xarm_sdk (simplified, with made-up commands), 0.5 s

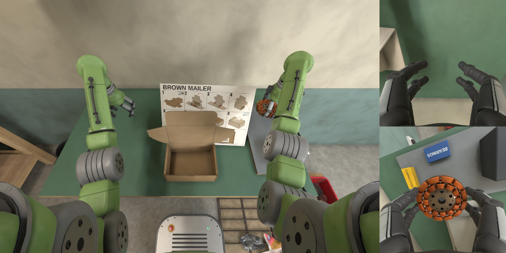R 624 -391 143, 10 -4 -99, -96 25 -10, 87, tips 19 -53 148, 18 50 147, -18 51 147, -18 -56 147. L 578 310 165, 13 1 -99, 0 100 1, 59, tips 18 38 147, 18 -38 146, -18 -38 146, -18 37 146. Base. Head 0 54. Camera 119 -1 700, 57 0 -82, 0 -100 0
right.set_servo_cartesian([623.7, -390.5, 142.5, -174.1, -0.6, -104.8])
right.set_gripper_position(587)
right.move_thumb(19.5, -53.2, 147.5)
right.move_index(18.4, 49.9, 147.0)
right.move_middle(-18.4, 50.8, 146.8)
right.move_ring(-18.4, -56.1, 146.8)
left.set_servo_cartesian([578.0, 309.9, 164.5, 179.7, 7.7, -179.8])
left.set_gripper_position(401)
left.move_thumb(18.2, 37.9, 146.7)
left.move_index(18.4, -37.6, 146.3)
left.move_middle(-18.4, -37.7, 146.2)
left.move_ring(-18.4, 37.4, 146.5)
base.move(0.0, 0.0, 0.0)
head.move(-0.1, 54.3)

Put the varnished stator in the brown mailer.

right.set_servo_cartesian([614.8, -390.6, 150.1, -173.5, -0.4, -104.8])
right.set_gripper_position(488)
right.move_thumb(17.5, -30.1, 146.5)
right.move_index(19.4, 9.4, 140.0)
right.move_middle(-17.4, 7.8, 138.9)
right.move_ring(-17.4, -11.1, 140.8)
left.set_servo_cartesian([569.2, 310.2, 169.9, 179.7, 8.2, -179.8])
left.set_gripper_position(404)
left.move_thumb(18.2, 37.7, 146.8)
left.move_index(18.4, -37.9, 146.4)
left.move_middle(-18.4, -38.1, 146.2)
left.move_ring(-18.4, 37.6, 146.5)
base.move(-110.9, 0.1, -0.2)
